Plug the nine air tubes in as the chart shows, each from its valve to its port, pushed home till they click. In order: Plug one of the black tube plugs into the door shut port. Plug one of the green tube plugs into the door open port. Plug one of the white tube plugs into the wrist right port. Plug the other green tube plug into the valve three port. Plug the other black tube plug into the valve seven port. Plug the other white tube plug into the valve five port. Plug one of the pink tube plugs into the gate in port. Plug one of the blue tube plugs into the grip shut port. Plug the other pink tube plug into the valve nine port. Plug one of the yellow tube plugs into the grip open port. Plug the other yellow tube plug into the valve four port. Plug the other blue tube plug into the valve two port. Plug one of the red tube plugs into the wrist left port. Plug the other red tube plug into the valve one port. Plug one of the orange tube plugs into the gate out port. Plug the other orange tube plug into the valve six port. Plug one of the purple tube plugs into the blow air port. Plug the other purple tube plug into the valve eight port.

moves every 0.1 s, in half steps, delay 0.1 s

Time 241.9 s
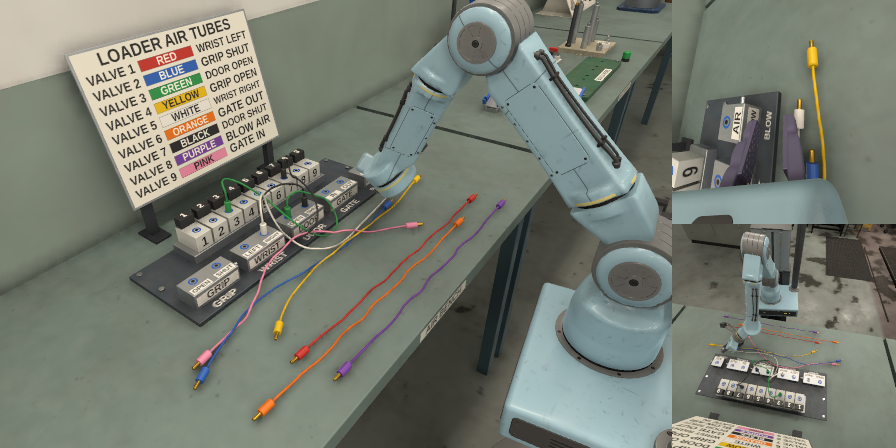C534 R527648504512559580586534462026e553548435

R504488483489484473500
R506490483491484475500
R506494483493486475500
R506498483493488479500
R506500483496492484500
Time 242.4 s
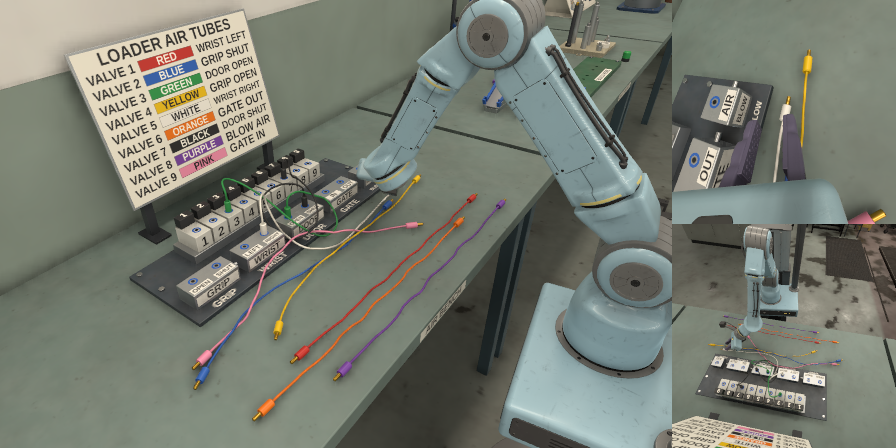C534 R528646499515562577596511472026e555545431

R505502489497496492500
R500504496
hold
hold
hold
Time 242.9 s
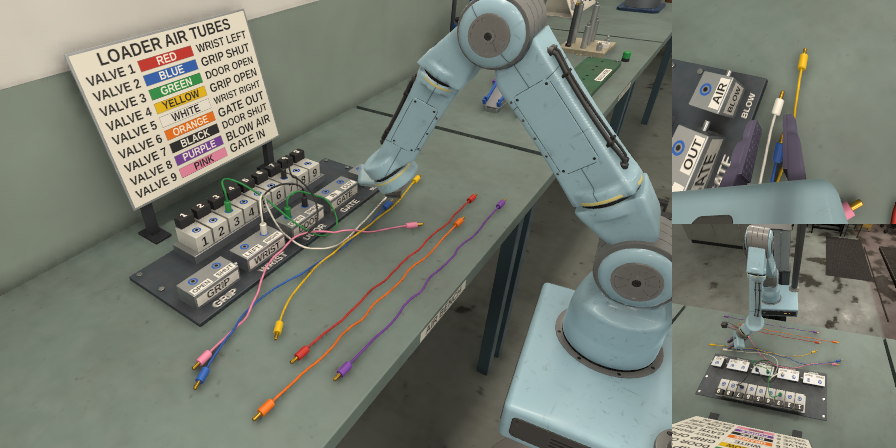C534 R529646497517563576597500478026e554545430

R503506510500504500497
R504514520500508500500
R508528529502512500500e484526530
R508536533502516500500
R505534526500512500500
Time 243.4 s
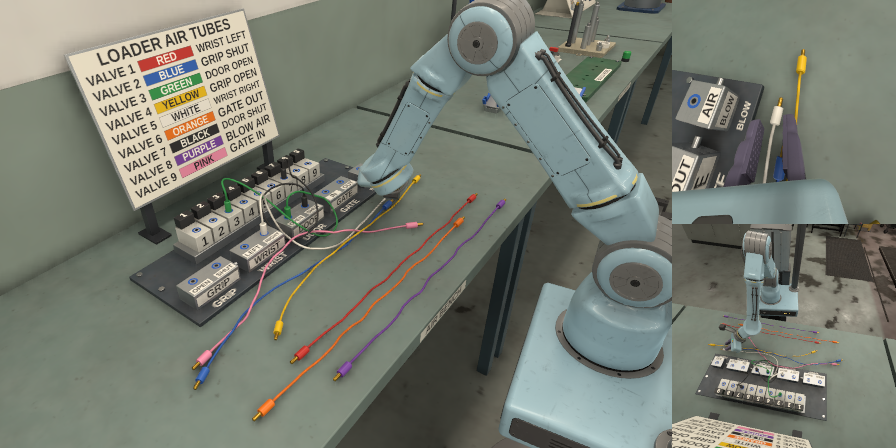C534 R530649500521562575596500472023e552548434

R503528512
R502518504
R500512500
hold
hold
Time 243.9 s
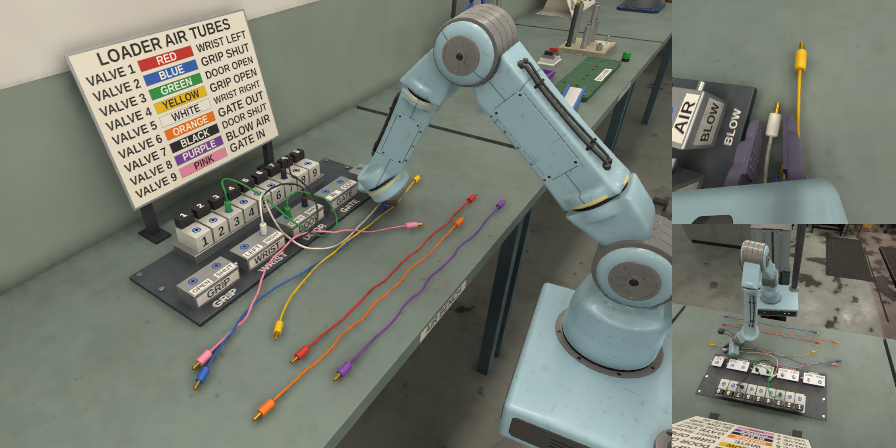C534 R531656504525562574594501467023e548553438

R500504500
R500504500500502500477
hold
hold
hold
hold
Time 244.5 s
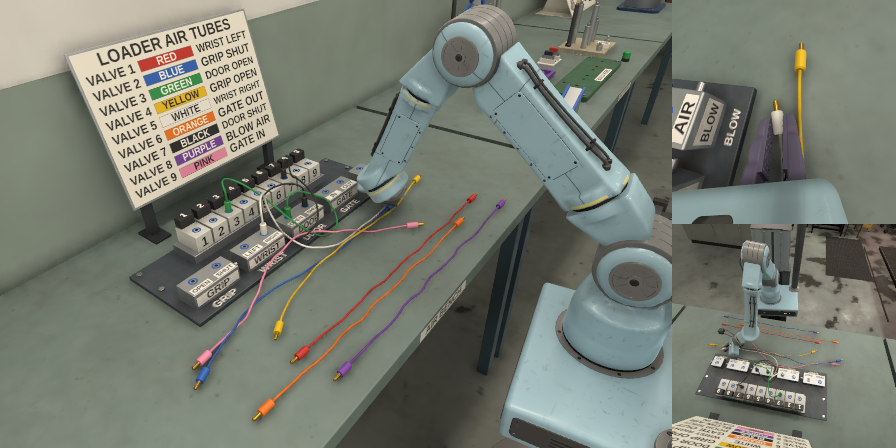C534 R531656504526562574594501466012e548554438

hold
hold
hold
R500488500
R498474498498502500500
R498458496494510503500
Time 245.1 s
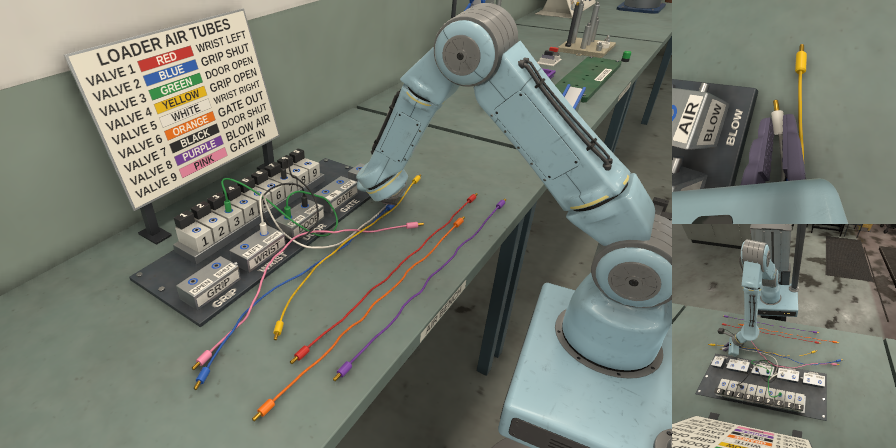C534 R531654504526562574594500466011e549553438

R494450497489518505500
R487444495483522508500
R483440492479524511500
R481438490477526513500
R481442490477526513500
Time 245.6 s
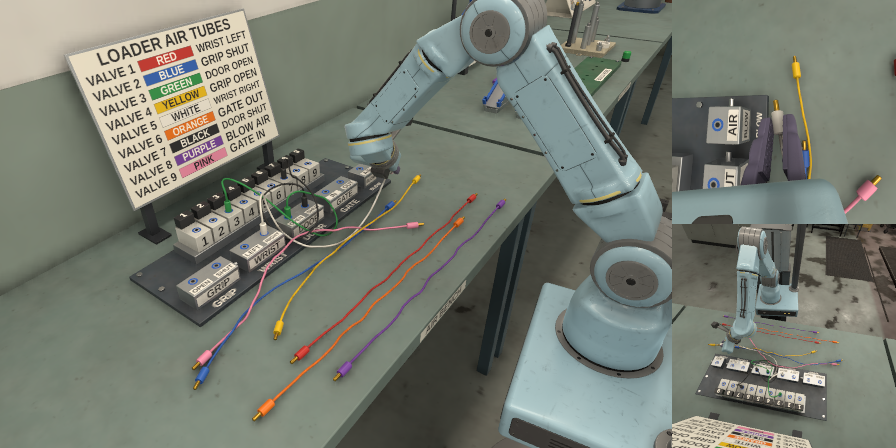C534 R528639502534574559586501449011e557546436

R477444491480528515500
R476448489482528514500
R474452489482526516500
R473452489482526516500
R470454487482526518500
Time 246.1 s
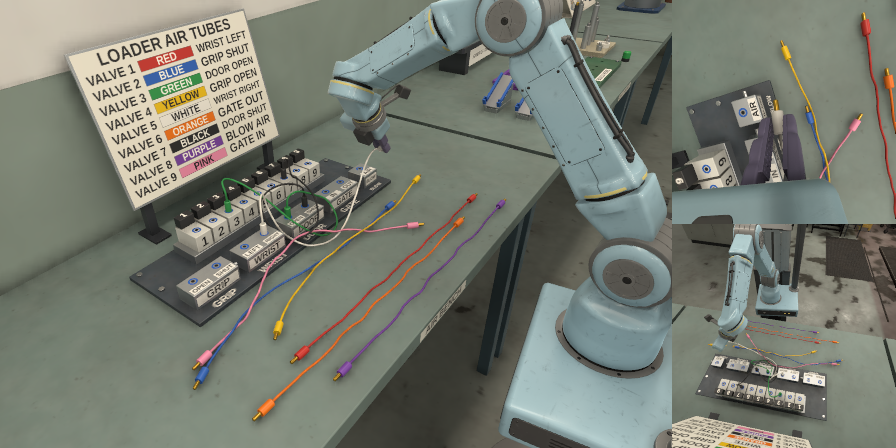C534 R521624500534587534570501429011e563543438

R468458486484526518500
R466462486486528520500
R460466487486528520500
R458472485486526520500
R458476483488526522500
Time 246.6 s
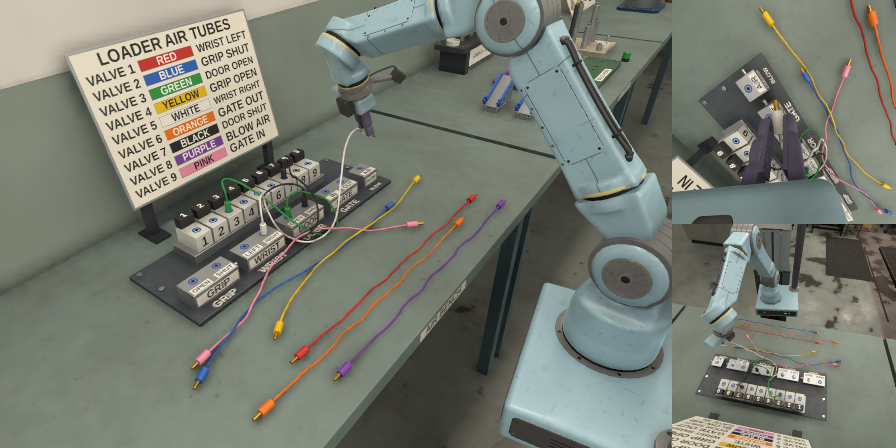C534 R511613496523596513550500413011e563544440

R455480481488526522500
R453482481491528523500
R451488482493528523500
R451488482493526523500
R449492482493526525500
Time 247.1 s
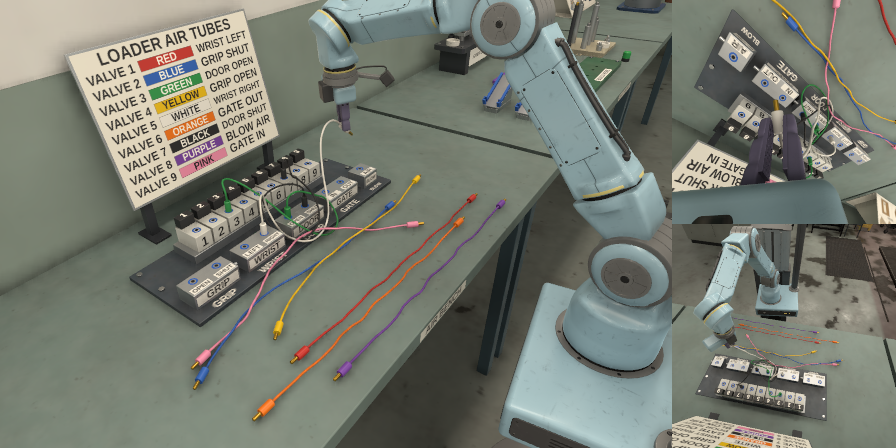C534 R499608490504600501526499403011e562545442

R449496482495526525500
R451496480497526525500
R449498480499526524500
R447502482501526524500
R448504484501526524500
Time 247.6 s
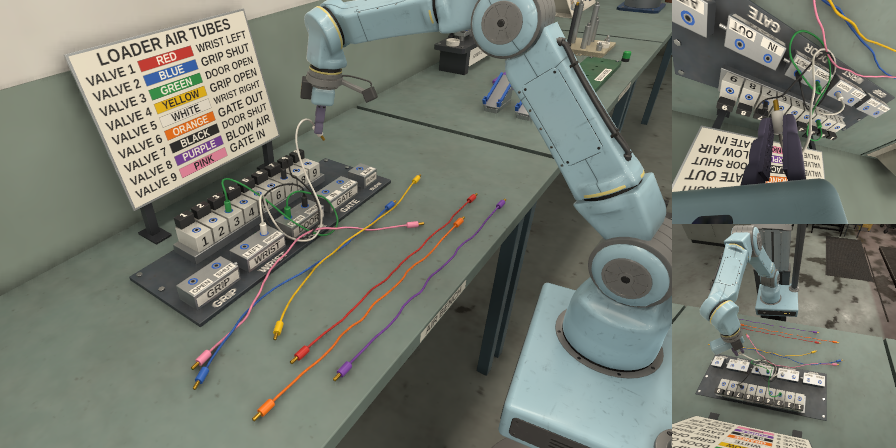C534 R484607485481598499501499400011e562545440

R446506484501526524500
R444510485503526526500
R444516491505526526500
R445520493507526523500
R445526497507526523500
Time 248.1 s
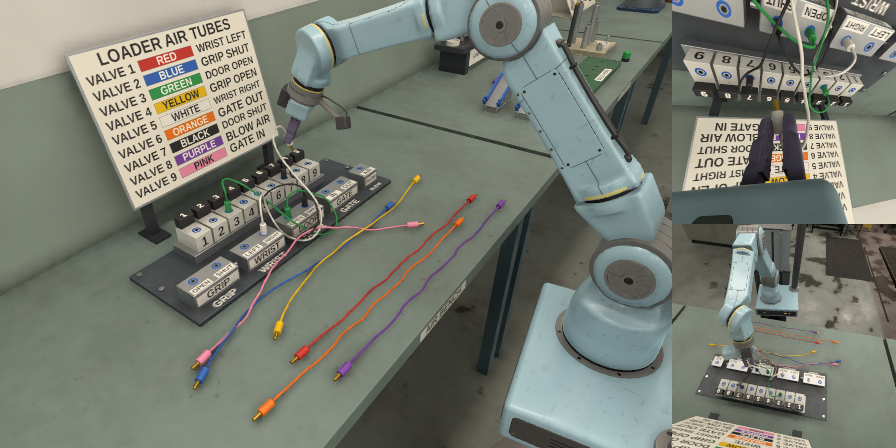C534 R469610481459591509476498403011e559544437

R443532497507528523500
R448542500509528523500
R450552502511524521500
R460560505508516513500
R470562506
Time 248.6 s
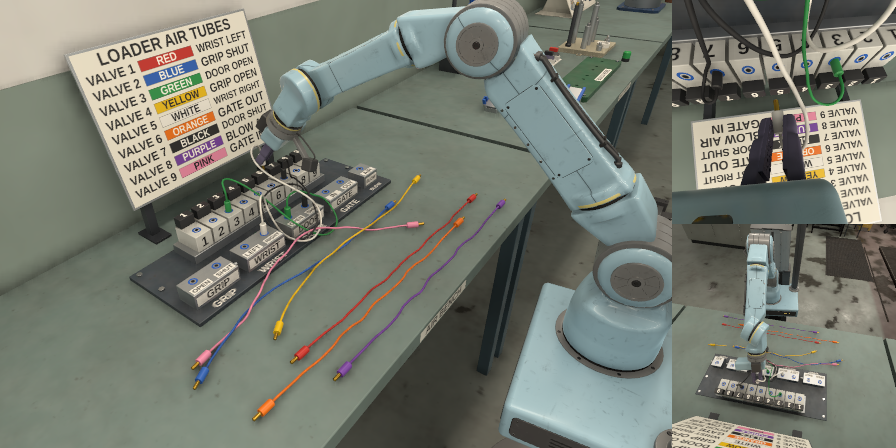C534 R454622481446580526454498411011e550548431

R482552504502502502500
R490536501
R498518498
R500508500
hold
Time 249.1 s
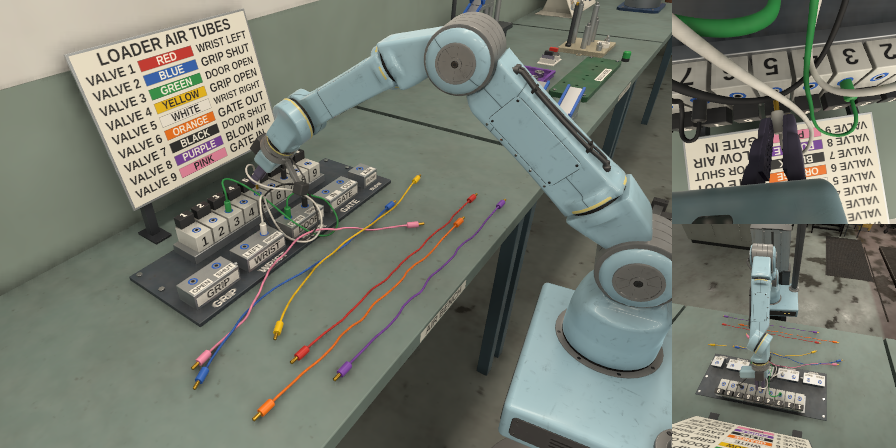C534 R451632481445579528452498412011e544554432

R500502500
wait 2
R498504500
R498510500
R498514500
R500516500
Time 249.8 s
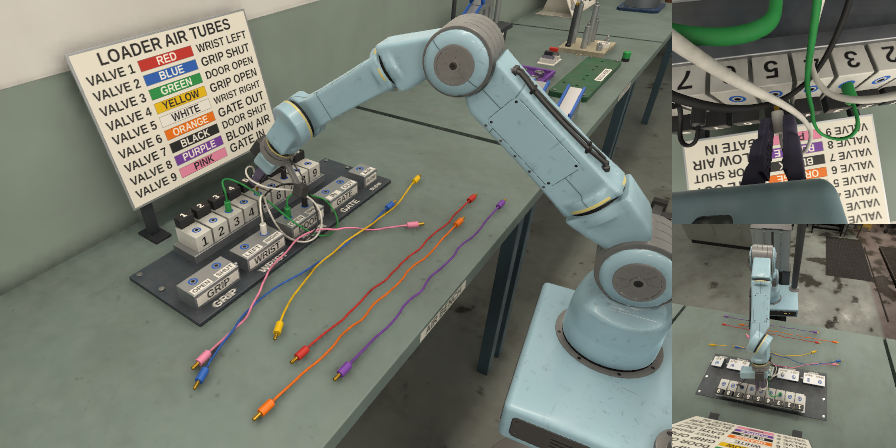C534 R451633481445579528452498412011e543555432

R500520500
R500524500
R500534500
R500536500
R498534500
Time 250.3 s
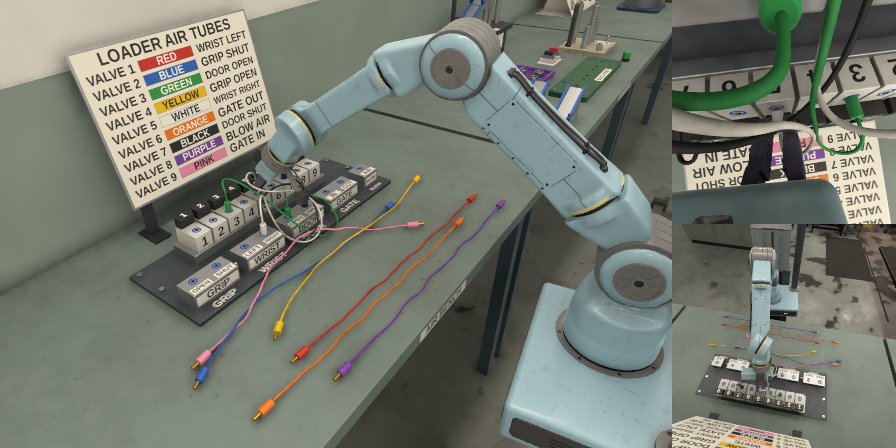C534 R451637481444578529452498412011e542557433

hold
hold
R500516500498500498500
R500506500500500500510
R500504500500500500507
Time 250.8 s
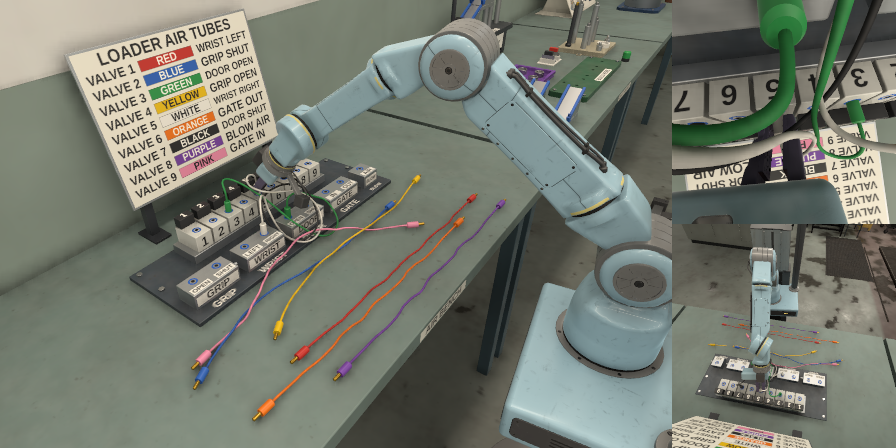C534 R451638481444577530452498412011e542557433

hold
hold
hold
R502490498
R507478491
R514460486
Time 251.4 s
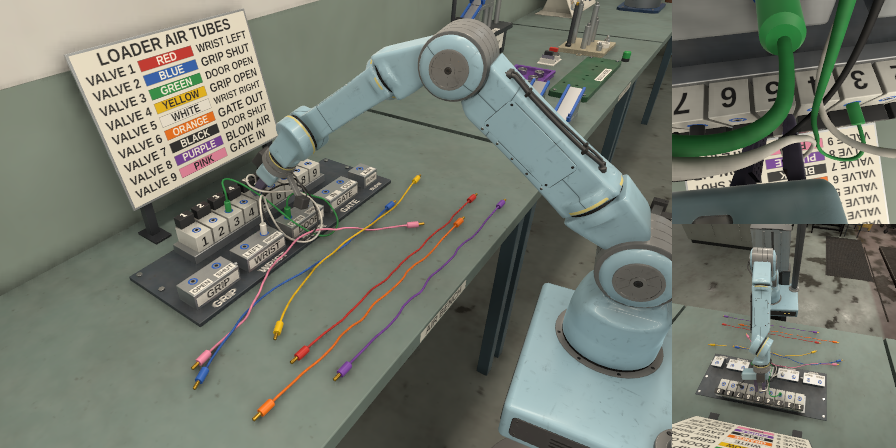C534 R451638481444577529452498412018e542556433

R521444487500500498500
R521422489497500494500
R517410492495496491500
R527420493490492483500
R543444493487488473500
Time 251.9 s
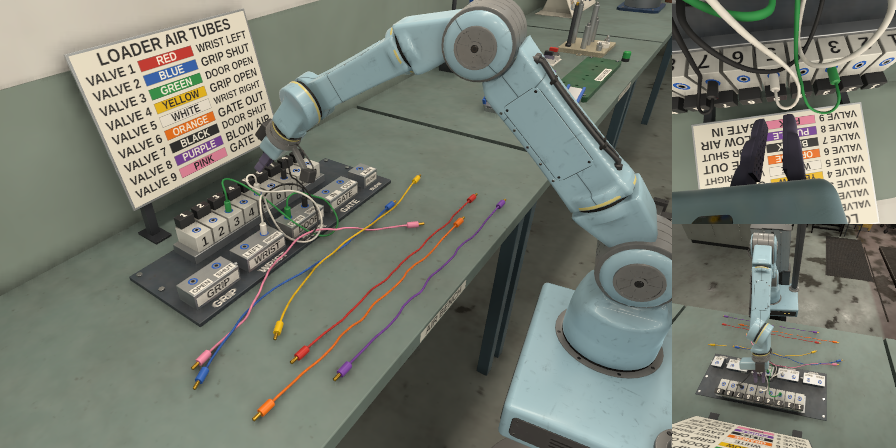C534 R455620478446580528453499412018e550547428

R555466489486486469500
R563484488486486467500
R565498488486486467500
R563506488486486467500
R561510489488486467500
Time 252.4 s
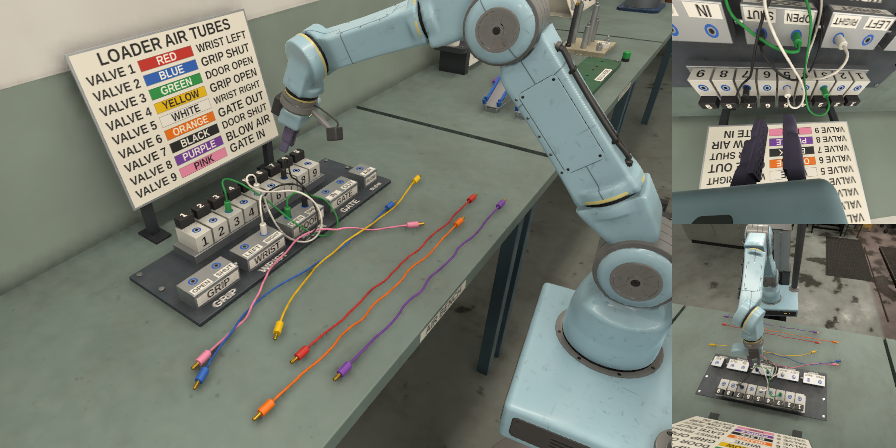C534 R469612476466593513463499407018e556543430

R559514489490486467500
R559516491490486465500
R557518491490486465500
R555520491492486465500
R555524489494486464500
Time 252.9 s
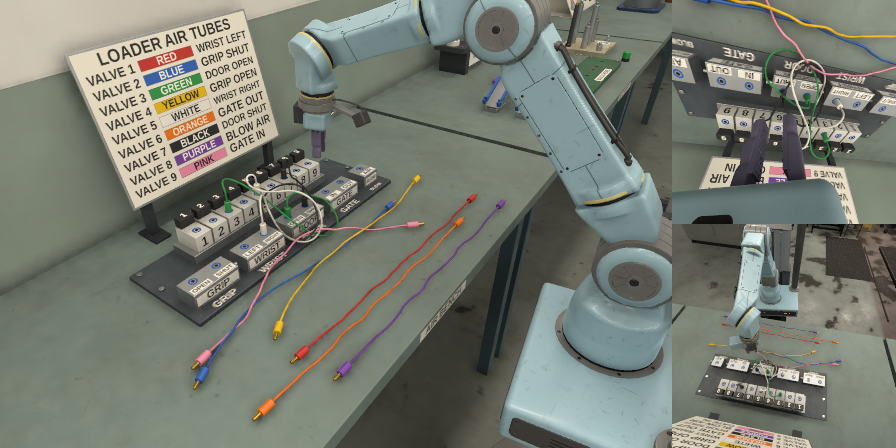C534 R487615473498600500476499403018e556544431

R553526490494486466500
R555526489494486464500
R553526492496486464500
R551528490496486464500
R551532490496486466500
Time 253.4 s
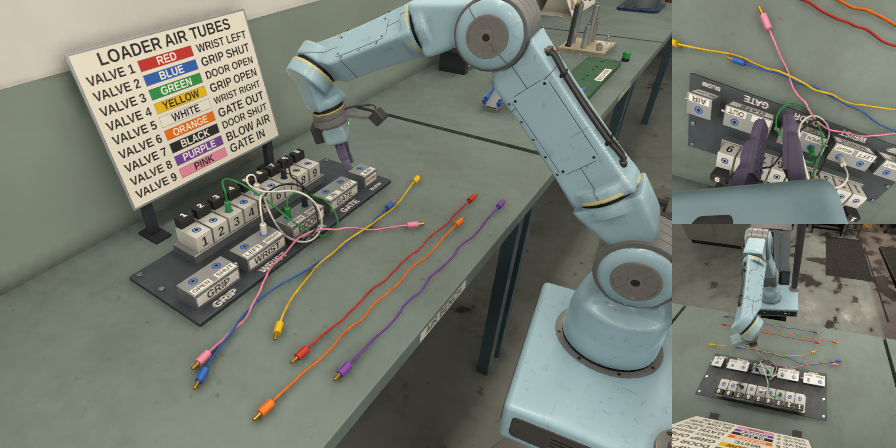C534 R501620470527596497488500401018e553546431

R551534490498486466500
R551536488500486464500
R551540488500486464500
R551546490502486466500
R547548490502486468500
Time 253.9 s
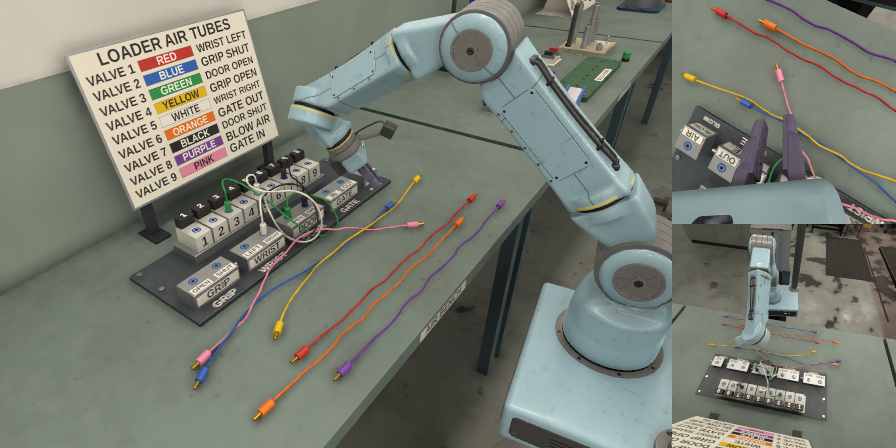C534 R515630467558582501501500400018e548550430

R539550491502488469500
R532546496503490475500
R524538499502494484500
R514528500501496492500
R506516503
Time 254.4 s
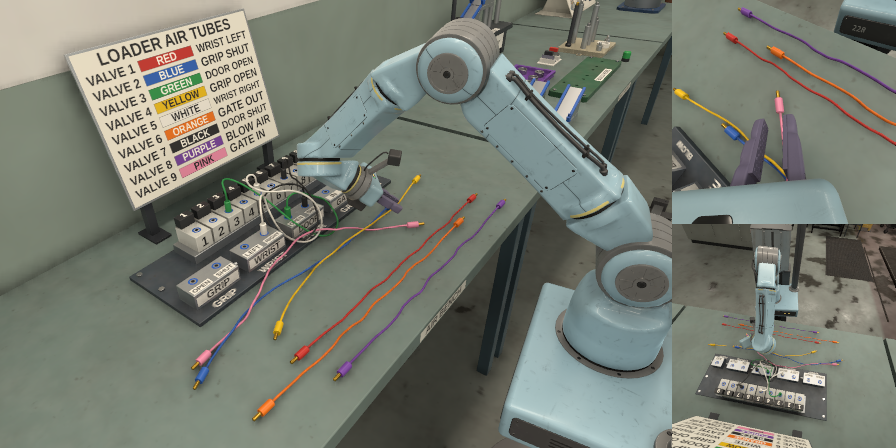C534 R527644465577563510512500401018e540557429

R504508502
hold
hold
hold
R508506503
R519516504500502500500
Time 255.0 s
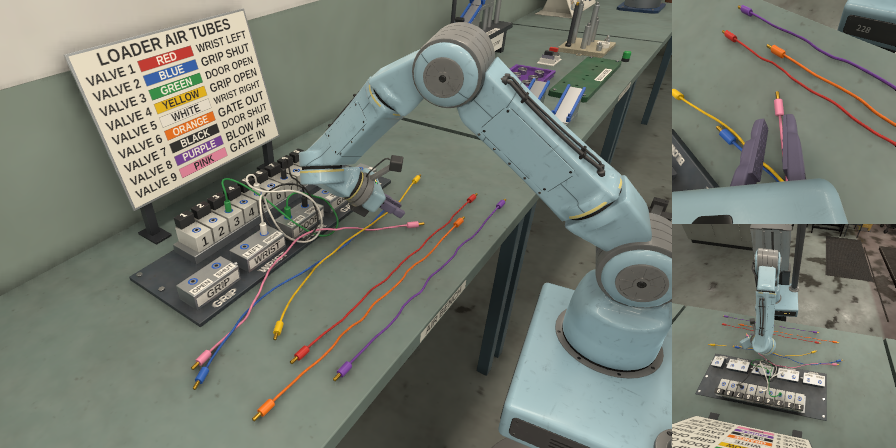C534 R528646466578562511514500401018e539558430

R531528506e506504519
R535536506498502500500
R525534505
R510528501
R502518500
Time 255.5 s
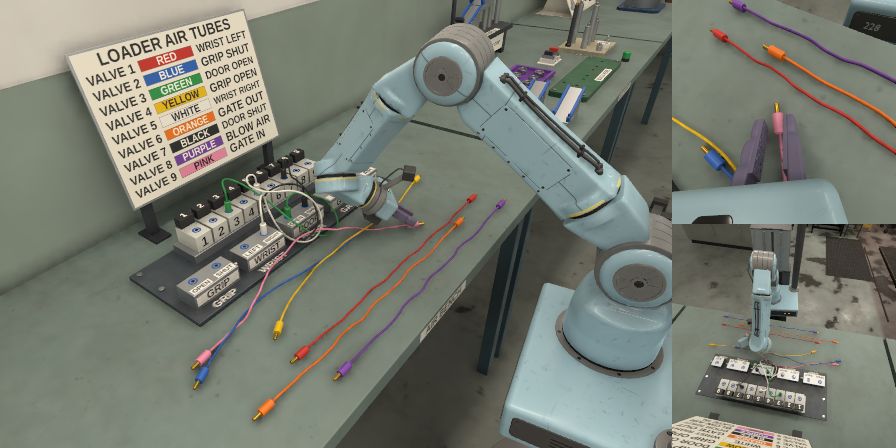C534 R535653467578562509512499401018e540559434

R500510500
R500506502
hold
hold
R500502500500500500482
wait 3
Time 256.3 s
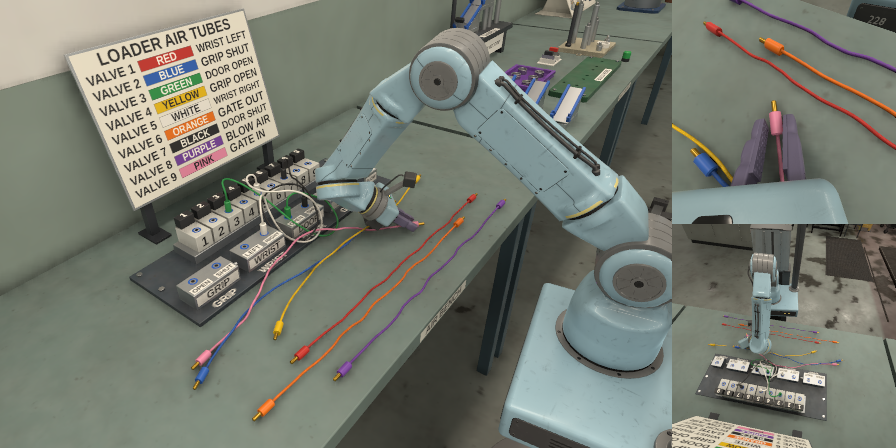C534 R535656467578562509512500401018e539561434

hold
hold
hold
hold
hold
